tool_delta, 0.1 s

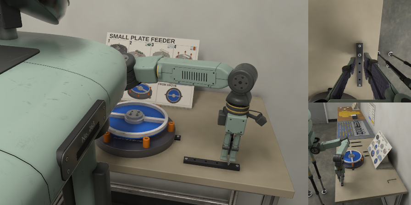R 249 530 727, 0 100 0, -18 0 -98, 22. Base. Camera 589, 2 45 89, 100 -4 0

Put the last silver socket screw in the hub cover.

R501500513499501499500 B500500500
